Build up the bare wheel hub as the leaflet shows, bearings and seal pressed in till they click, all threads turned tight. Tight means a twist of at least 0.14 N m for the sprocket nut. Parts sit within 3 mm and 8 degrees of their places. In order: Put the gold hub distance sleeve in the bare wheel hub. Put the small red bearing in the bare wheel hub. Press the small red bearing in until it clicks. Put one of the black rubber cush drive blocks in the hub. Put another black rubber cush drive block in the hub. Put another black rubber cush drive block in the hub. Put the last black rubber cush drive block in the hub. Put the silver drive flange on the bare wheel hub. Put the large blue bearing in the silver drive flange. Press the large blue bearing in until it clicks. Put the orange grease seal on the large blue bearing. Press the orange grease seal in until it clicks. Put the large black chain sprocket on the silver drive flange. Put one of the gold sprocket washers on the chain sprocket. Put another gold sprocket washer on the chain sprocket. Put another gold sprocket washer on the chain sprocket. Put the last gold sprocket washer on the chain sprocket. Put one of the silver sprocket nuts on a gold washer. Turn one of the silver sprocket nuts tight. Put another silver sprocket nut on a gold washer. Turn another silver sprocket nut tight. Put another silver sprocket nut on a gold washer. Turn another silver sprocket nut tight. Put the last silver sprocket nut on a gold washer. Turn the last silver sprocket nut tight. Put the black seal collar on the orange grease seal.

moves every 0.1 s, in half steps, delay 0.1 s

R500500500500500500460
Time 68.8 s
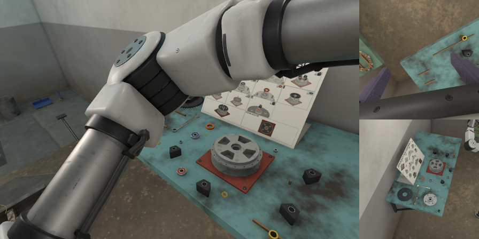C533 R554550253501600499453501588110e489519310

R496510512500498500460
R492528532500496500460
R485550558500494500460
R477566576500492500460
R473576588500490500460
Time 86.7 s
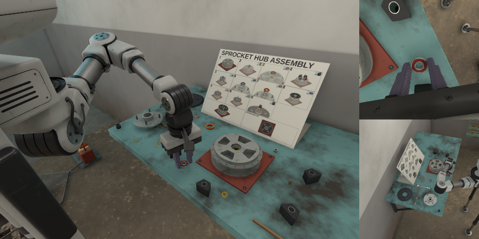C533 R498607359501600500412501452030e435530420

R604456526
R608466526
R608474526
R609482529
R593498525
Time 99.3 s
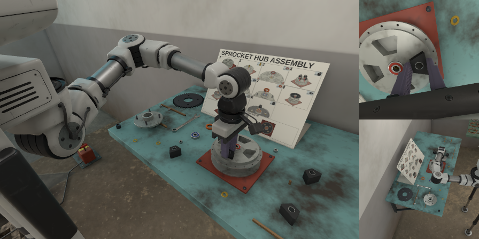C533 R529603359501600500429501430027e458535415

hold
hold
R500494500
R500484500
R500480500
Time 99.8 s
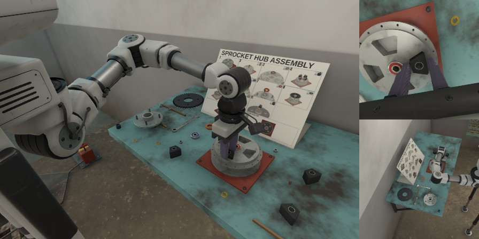C533 R529602359500600500429500430032e458534415

hold
hold
hold
R510486485500504500508
R523472469500508500500
R542472443500514500500
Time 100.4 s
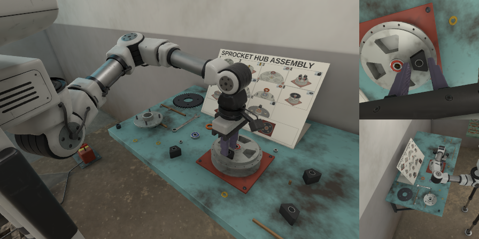C533 R530599357501600500427500431032e461532413

R557484424500520500500
R564498410500524500500
R566506406500526500500
R565512408500528500500
R567516409501528498500
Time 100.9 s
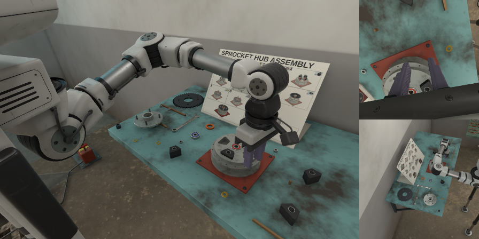C533 R545597337500600500416500446040e483534398

R563524411501526498500
R559532416500522500500
R545540438498516499500
R527542462499512497500
R512528486
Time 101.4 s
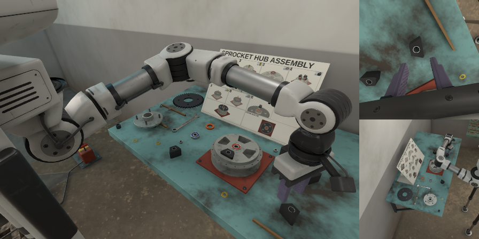C533 R559605317500600500407500463040e497540383

hold
R500502500
hold
hold
R498516499500502500500
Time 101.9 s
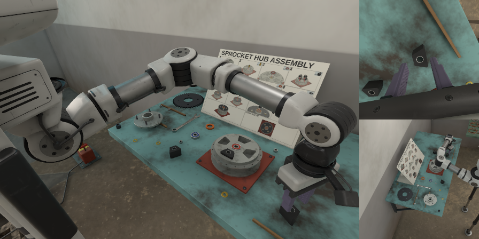C533 R560607316501600500406501465040e498541382

R496532498
R498536499
R500524500
R500512500
hold
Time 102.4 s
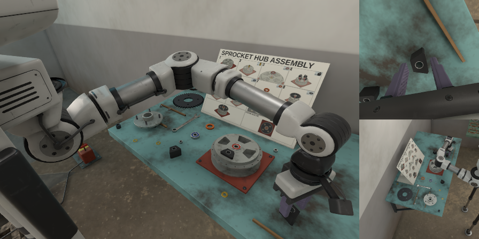C533 R559613316501600500406501466040e498544382

hold
hold
R500500500500500500485
hold
hold
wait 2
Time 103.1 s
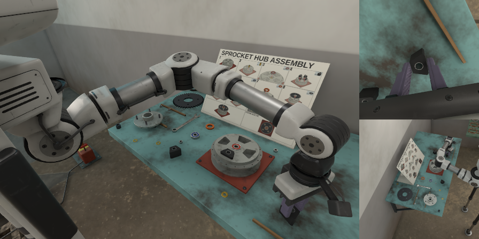C533 R559613316501600500406501466027e498544382

hold
R499490502500496500500
R496470507500488500500
R491452525500464500500
R484442551500432500500
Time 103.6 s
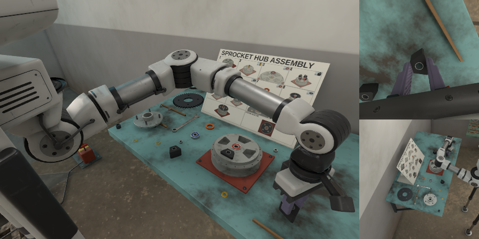C533 R558608318501600500410501456027e497541384

R479446568500410500500
R476454574500400500500
R476464571500398500500
R476468569500396500500
R476472571500396500500
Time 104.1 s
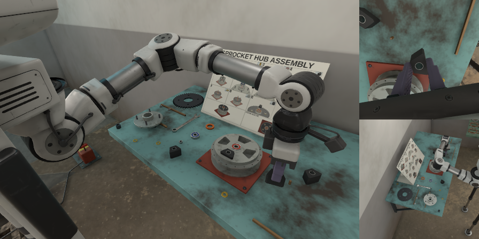C533 R553597336501600500474500403027e485531395

R477472572500396500500
R474476577500398500500e448492542
R472478582500398500500e443504547
R473494576500412500500e450504539
R480512558500436500500
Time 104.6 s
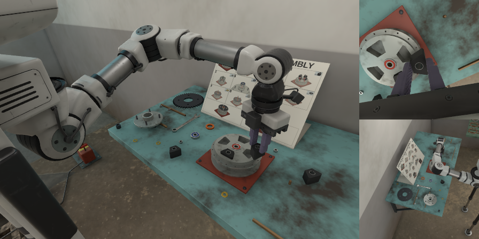C533 R546592355501600500558499418027e471527405

R489520533500462500500
R495514513
R498504504502496501500
R500500500
hold
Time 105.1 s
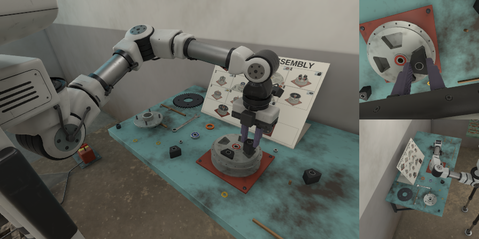C533 R545595359500600500571500429027e468527407

hold
hold
R500506500
R501512498
R501514498
R500512500
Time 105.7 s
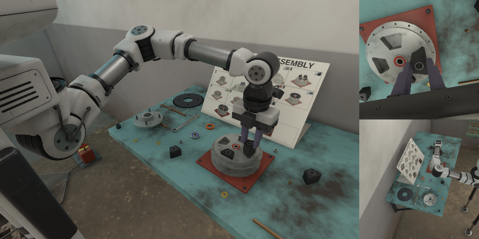C533 R545596359500600500571500429027e469528407

R500510500
R500510500
R500508500
R500508500
R500510500
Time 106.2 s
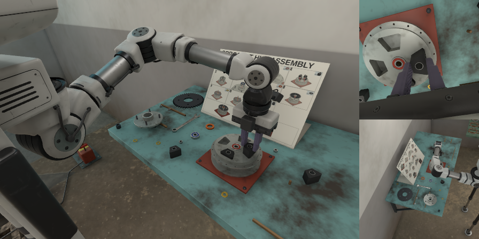C533 R545599359500600500571500429027e469529407

R501514498
R501516498
R500516500
R500516500
R500514500
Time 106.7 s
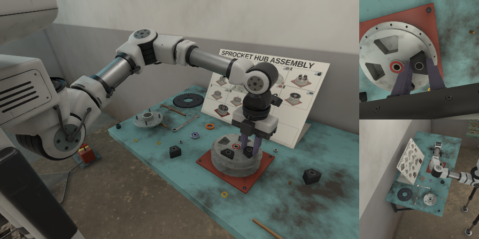C533 R545603359500600500571500429027e470531408

R500510500
R500504500
hold
hold
R500504500500500500505
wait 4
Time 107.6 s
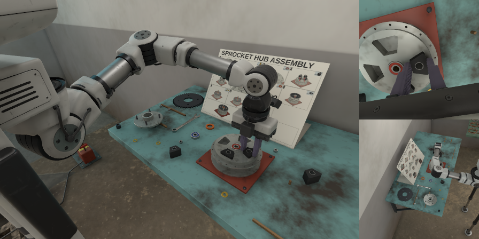C533 R545604359500600500571500429032e470532408

hold
R500494500
R500482500
R500480500
R500486500
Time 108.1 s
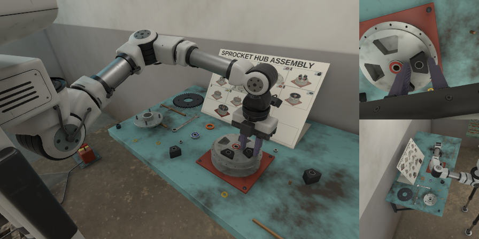C533 R545601359501600500571500429032e469530408

hold
hold
hold
R517488493500506500508
R542476486500514500500
R574478472500526500500
